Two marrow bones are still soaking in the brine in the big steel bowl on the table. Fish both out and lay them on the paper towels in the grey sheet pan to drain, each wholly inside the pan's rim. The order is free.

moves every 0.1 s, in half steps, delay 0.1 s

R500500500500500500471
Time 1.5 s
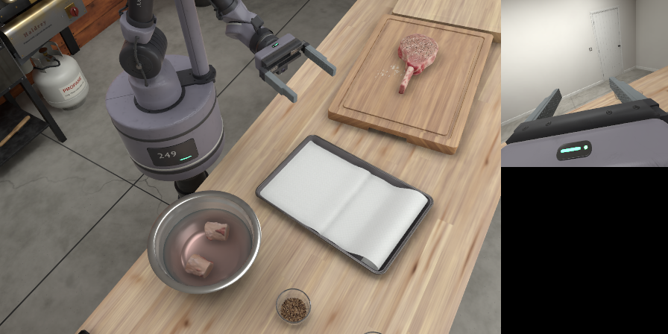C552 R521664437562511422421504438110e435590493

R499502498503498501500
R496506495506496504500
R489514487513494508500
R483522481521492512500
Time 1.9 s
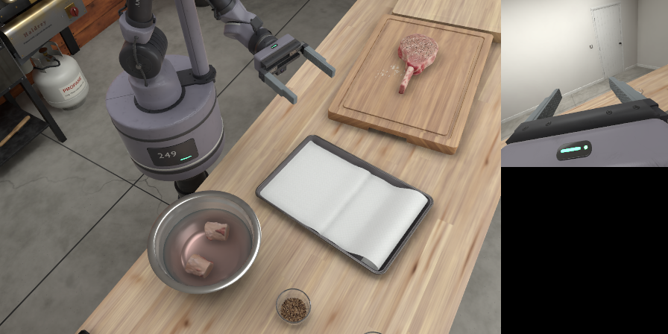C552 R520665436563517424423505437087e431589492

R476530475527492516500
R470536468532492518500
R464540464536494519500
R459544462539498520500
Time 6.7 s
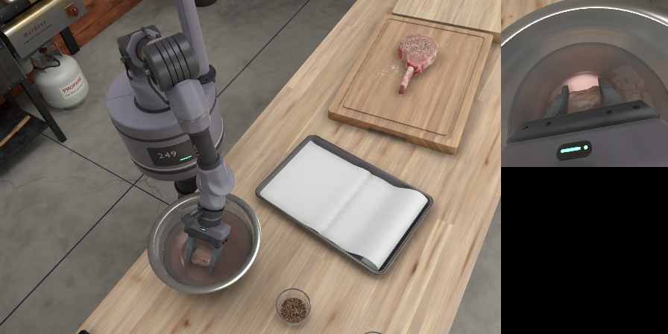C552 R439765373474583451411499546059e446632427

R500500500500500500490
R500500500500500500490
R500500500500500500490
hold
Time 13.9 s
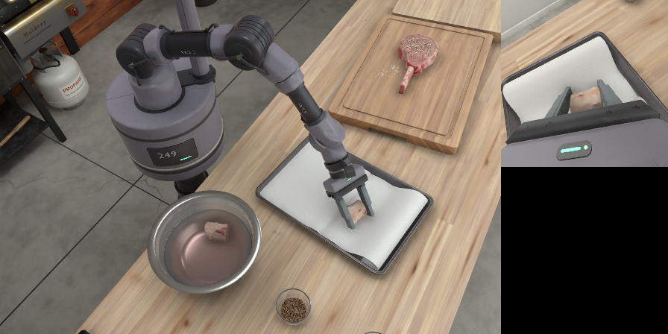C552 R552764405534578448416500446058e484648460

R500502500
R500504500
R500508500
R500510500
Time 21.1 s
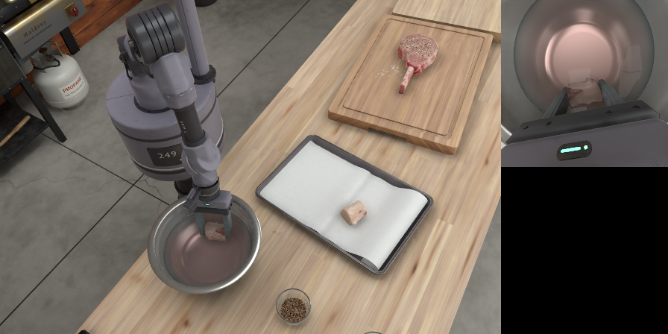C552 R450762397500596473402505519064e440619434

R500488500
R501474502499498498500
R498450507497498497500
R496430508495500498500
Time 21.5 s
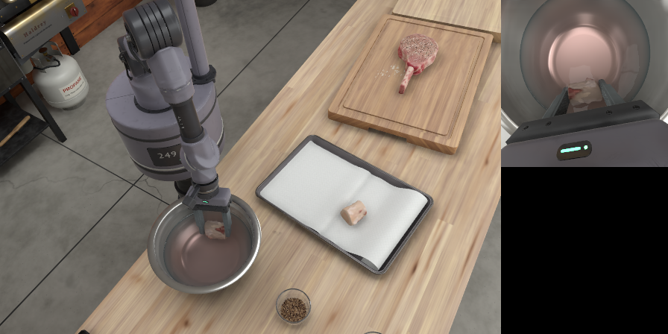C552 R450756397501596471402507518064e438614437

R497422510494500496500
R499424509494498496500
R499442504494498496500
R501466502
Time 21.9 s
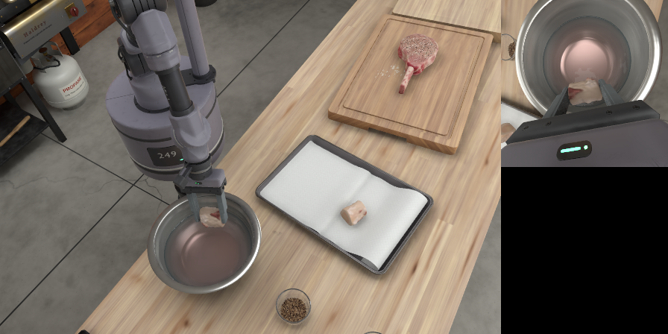C552 R449740399505594467402511517064e432603449

R500484500
hold
hold
hold
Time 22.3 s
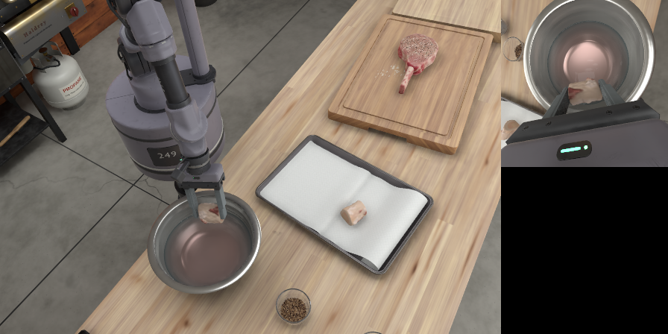C552 R449738399505594467402511517064e431601450

hold
hold
hold
hold
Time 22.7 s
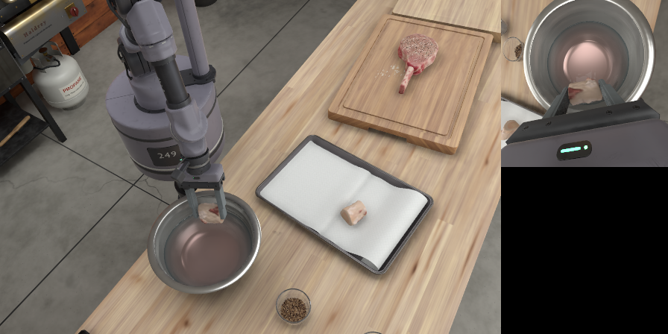C552 R449738399505594467402511517064e431601450

hold
hold
hold
hold
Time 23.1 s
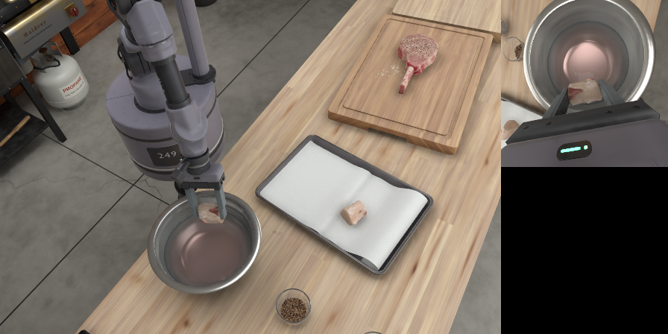C552 R449738399505594467402511517064e431601450

hold
hold
hold
hold
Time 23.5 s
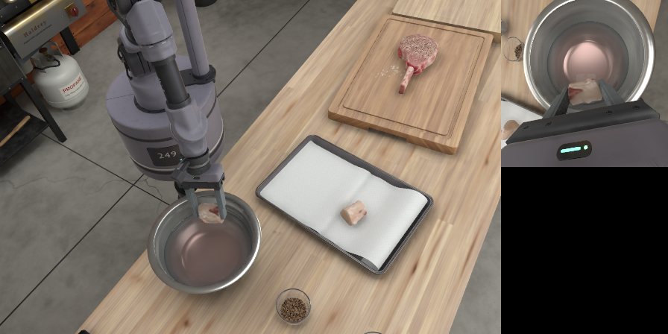C552 R449738399505594467402511517064e431601450

hold
hold
hold
hold
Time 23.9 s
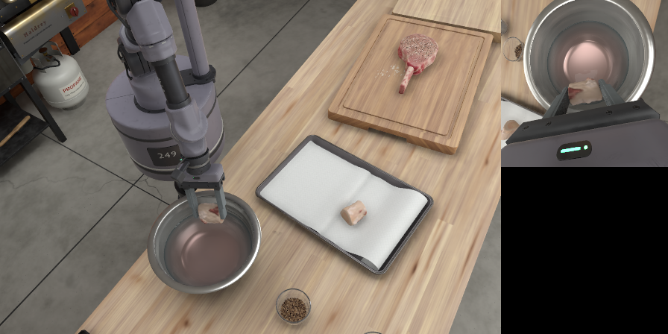C552 R449738399505594467402511517064e431601450

hold
hold
hold
hold
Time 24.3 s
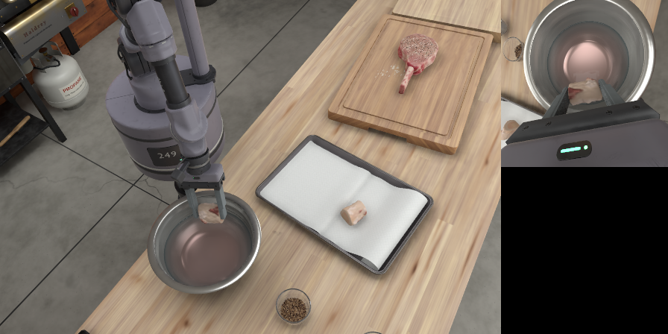C552 R449738399505594467402511517064e431601450

hold
hold
hold
hold
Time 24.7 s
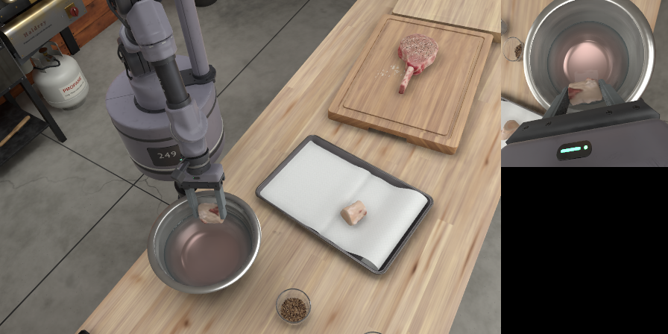C552 R449738399505594467402511517064e431601450

hold
R501488502497500499500
R505476502496498499500
R521458505490494501500
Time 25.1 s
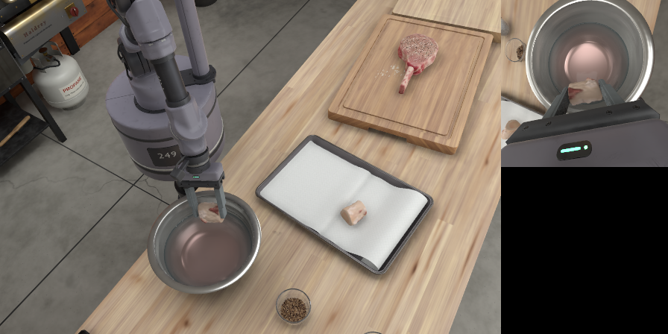C552 R450736399506594465402512516064e430600453

R544446505484488503500
R572454506481482507500
R593470505481478507500
R603486510481476507500
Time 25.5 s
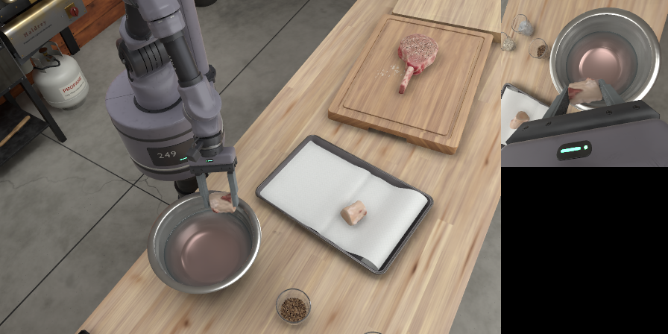C552 R464727401506588454400509503064e435597462

R604496518483476506500
R604506529487476505500
R599516539491474503500
R594526545492472503500
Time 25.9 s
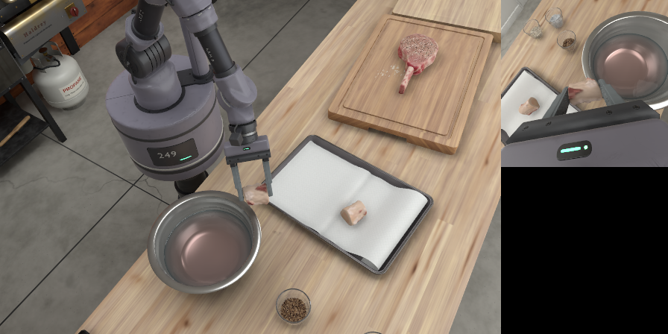C552 R486728407511583446401503484064e448601466

R590532551497470503500
R587536554499470503500
R586540552501472502500
R587546548502474499500
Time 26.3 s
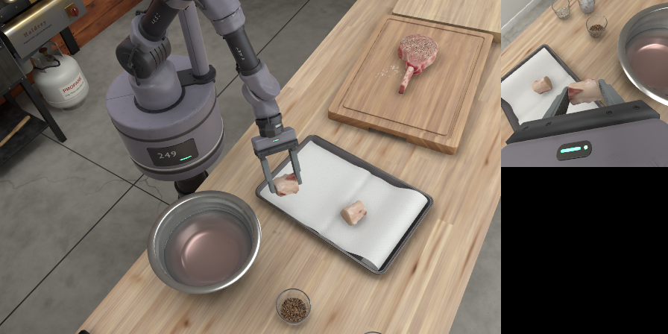C552 R506736419520583447407499464064e460608469

R583552543502476499500
R577562537499478498500
R568570531499482498500
R550572522501488497500
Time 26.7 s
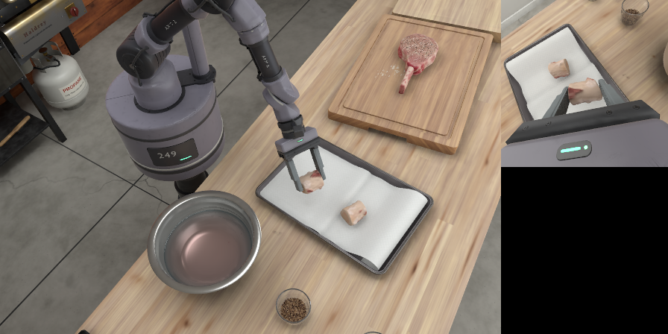C552 R522749427527582450413499450064e473620471

R530568513501492497500
R515554505
R505542502
R500530500
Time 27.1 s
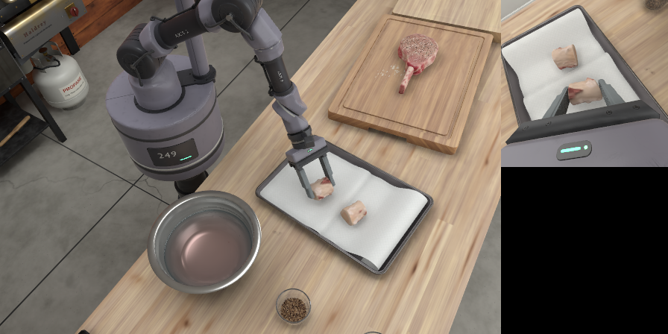C552 R527762429530582451415500447064e480631470

R499518498
R499508498
hold
R499508498
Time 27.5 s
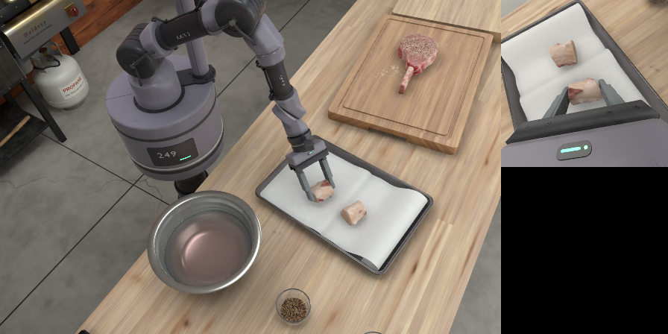C552 R527763429531582451415500447064e481632470

hold
R500500500500500500500
hold
hold
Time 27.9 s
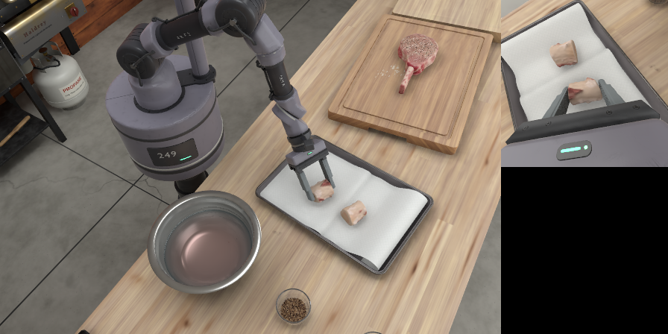C552 R527763429531582451415500447064e481632470

hold
hold
R499500498500500500524
hold
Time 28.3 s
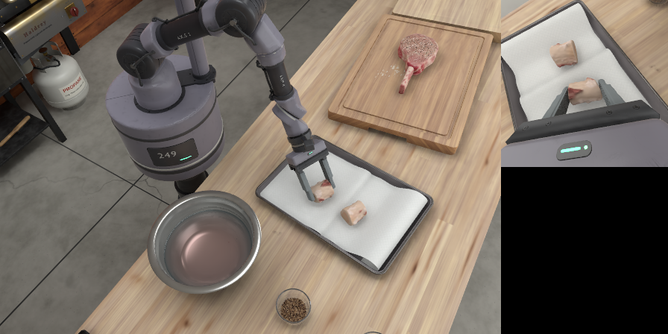C552 R527763429531582451415500447064e481632470

hold
hold
hold
R499496503
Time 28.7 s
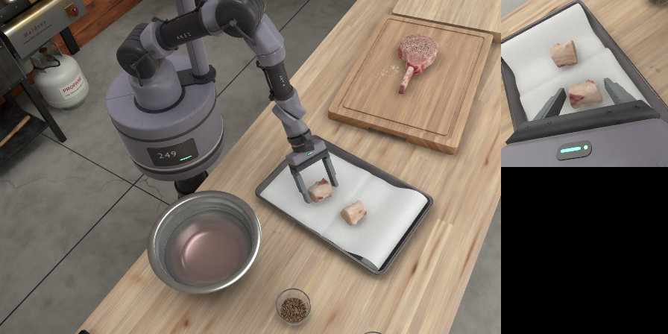C552 R527763429531582451415500447088e481632470

R497490503501500502500
R494474506
R493450511
R491428516503500501500
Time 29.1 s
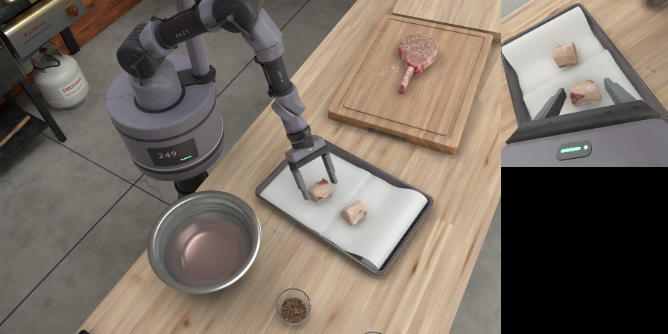C552 R526757430530582451415500447088e478626472

R490416519503498501500
R489416517502498499500
R491424516503498497500
R494444513
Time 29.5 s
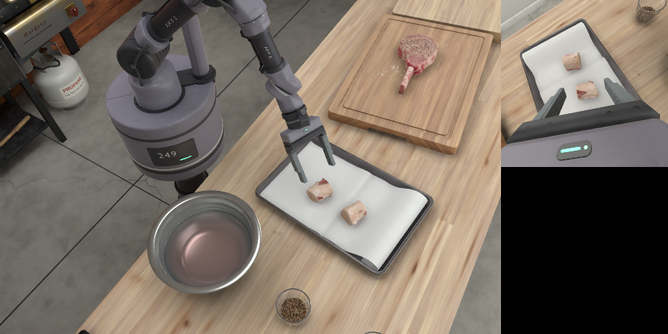C552 R524739434532583454416502445088e467612476

R496464508502500499500
R499482503
R498494501
hold
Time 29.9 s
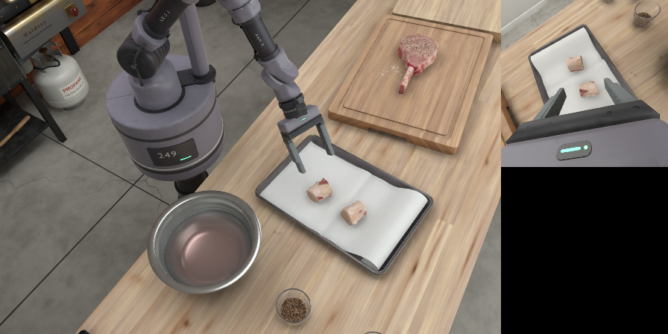C552 R523734435533583454416503445088e463608477

hold
hold
hold
hold
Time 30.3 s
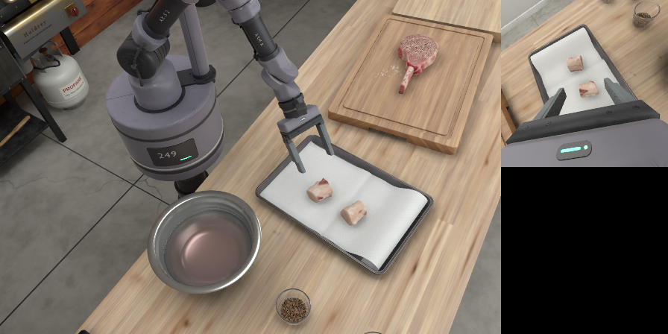C552 R523734435533583454416503445088e463608478

hold
hold
hold
hold
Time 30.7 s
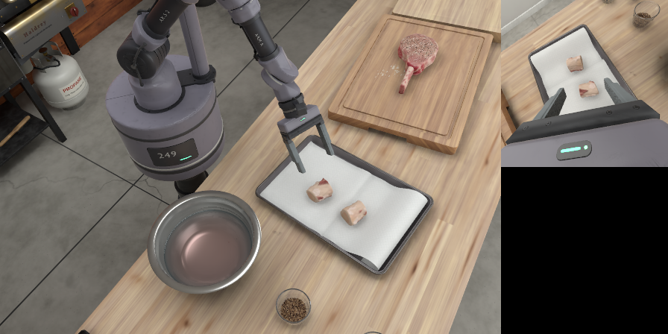C552 R523734435533583454416503445088e463608478

hold
hold
hold
hold
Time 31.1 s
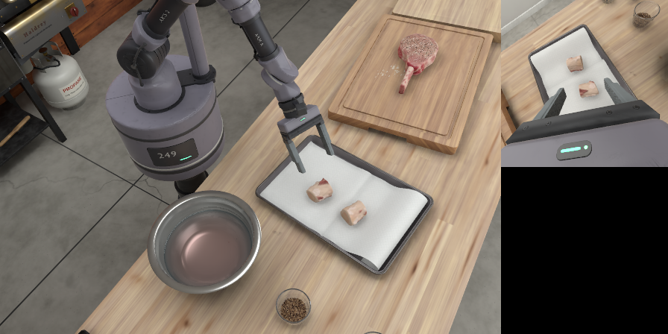C552 R523734435533583454416503445088e463608478

hold
hold
hold
hold
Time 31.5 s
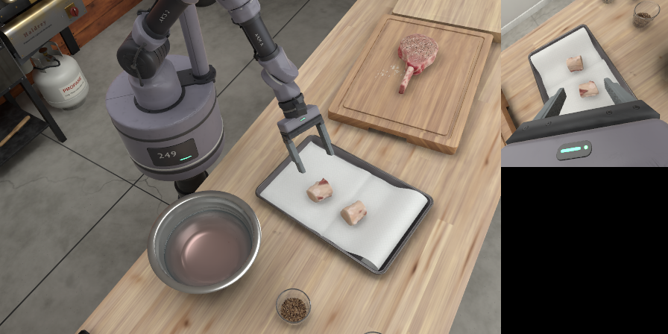C552 R523734435533583454416503445088e463608478

done
